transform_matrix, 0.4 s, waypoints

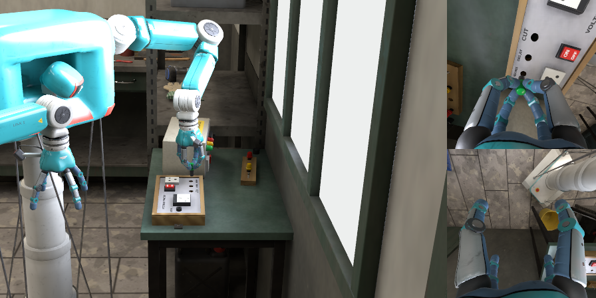R 320 -152 178, 0 0 -100, 0 100 0, 126, tips 0 -73 123, 72 0 123, 0 72 123, -72 0 123. L 260 375 88, 3 7 -100, 24 -97 -6, 11, tips 0 12 122, 13 0 122, 0 -13 122, -12 0 122. Base. Camera 1472 -914 815, -60 72 -35, 76 65 3
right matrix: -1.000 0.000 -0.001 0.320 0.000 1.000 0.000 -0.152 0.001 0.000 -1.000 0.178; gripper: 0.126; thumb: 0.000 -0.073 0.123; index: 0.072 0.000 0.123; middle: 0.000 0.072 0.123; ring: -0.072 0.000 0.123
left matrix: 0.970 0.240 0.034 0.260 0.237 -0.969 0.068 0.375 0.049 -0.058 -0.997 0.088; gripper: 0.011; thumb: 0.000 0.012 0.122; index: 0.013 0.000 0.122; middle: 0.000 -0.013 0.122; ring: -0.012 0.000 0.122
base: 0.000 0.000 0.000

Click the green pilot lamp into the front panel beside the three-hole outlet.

left matrix: 0.971 0.238 0.007 0.261 0.238 -0.970 0.046 0.374 0.018 -0.043 -0.999 0.078; gripper: 0.000; thumb: 0.000 -0.007 0.109; index: -0.015 0.000 0.102; middle: 0.000 0.016 0.101; ring: 0.015 0.000 0.103
